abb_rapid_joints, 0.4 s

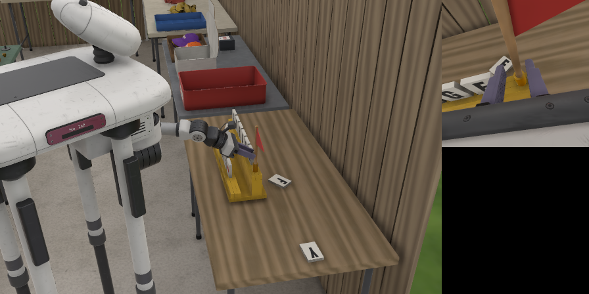R joints -90 80 103 134 126 30 -24, 713 13 196, 71 -48 -50, -56 -83 1, 30. Torso joints 682. Base. Camera -350 -1081 1120, 55 66 -51, 76 -65 -2
MoveAbsJ [-89.7,80.2,102.9,133.6,125.8,29.8,-23.5], vmax, fine, tool0;
g_MoveTo 30.4;
Set_torso [682.2];
Set_base [0.0,0.0,0.0];

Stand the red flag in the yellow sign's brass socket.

MoveAbsJ [-98.7,92.7,99.4,140.0,111.6,23.1,-19.0], vmax, fine, tool0;
g_MoveTo 44.4;
Set_torso [683.7];
Set_base [0.1,0.0,0.0];
